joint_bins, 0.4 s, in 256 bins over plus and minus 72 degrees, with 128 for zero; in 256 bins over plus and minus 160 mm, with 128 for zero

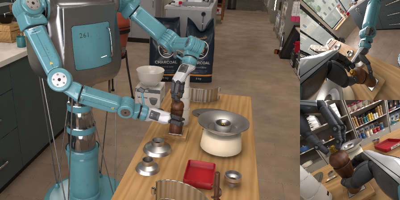R joints 31 0 -56 55 39 -1 58, 500 136 861, 7 91 -41, 100 -8 1, 38, tips 16 20 124, 21 73 125, 5 74 125. L joints 46 29 -40 85 71 -76 -43, 502 143 957, 0 1 -100, -27 96 1, 24, tips 15 -27 124, 24 -66 125, 7 -66 125. Torso joints 398. Base. Camera 1335 -908 1490, -64 67 -38, 72 69 2

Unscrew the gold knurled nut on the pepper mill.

128 128 128 128 128 128 128 62 128 128 128 128 128 128 128 128 128 154 108 114 76 147 92 43 65 128 128 128 128 128 128 128 128 128 128 128 128 128
